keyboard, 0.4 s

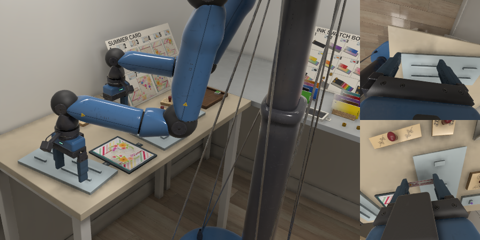R -207 750 1420, 0 100 0, 61 0 79, 65. L -289 738 1015, 0 100 0, -80 1 60, 94. Base. Camera 810, 2 48 88, 100 -5 0

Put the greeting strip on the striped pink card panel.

R> a15 f1 s91 x2
